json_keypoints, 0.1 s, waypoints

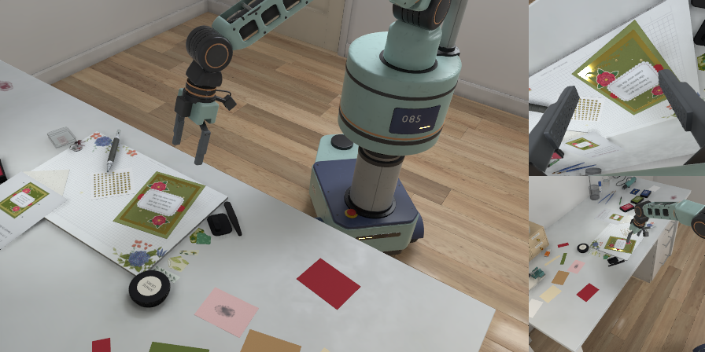R 414 -678 103, 14 -25 -96, 87 49 0, 80. Camera 1307 -684 779, -75 15 -65, 17 99 4
{"arm": {"points": [396.7, -647.6, 217.5, 370.3, -702.1, 102.4, 457.5, -653.1, 102.7]}}

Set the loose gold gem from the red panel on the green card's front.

{"done": true}
